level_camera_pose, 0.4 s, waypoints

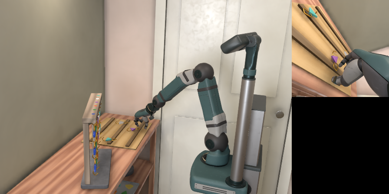R -5 753 1829, 6 96 29, -90 -8 44, 23, tips 15 21 125, 15 74 126, 6 43 74. Base. Camera 798, 1 30 96, 100 -3 0
R499688707506596529410492544023t500500500i500500500m500500500 B500500500

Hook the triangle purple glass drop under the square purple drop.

R497691702506596529410492544022i500499500
